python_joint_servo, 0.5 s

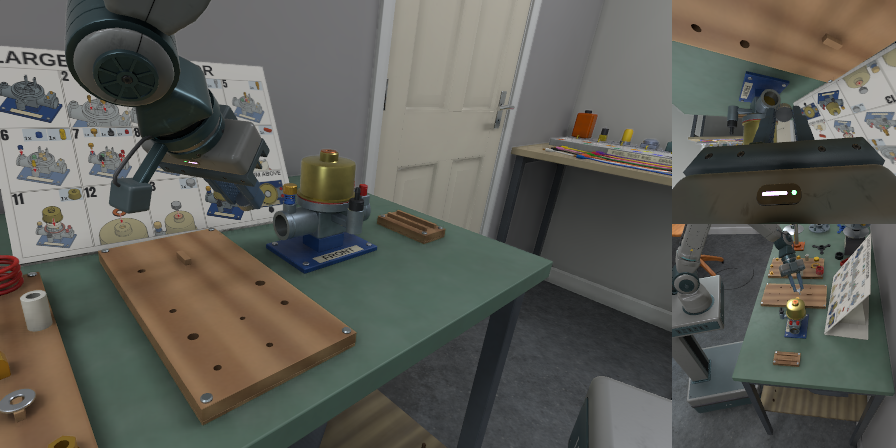R joints -11 29 -7 110 -57 52 -56, 566 -107 93, 14 -69 -71, 98 21 0, 24. Torso joints 484. Camera 236 237 243, 46 -81 -36, -85 -52 7
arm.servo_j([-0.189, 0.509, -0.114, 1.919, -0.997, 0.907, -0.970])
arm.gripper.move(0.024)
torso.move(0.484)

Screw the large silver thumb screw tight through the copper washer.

arm.servo_j([0.418, 0.335, 0.140, 1.756, -0.276, 0.912, -2.189])
arm.gripper.move(0.019)
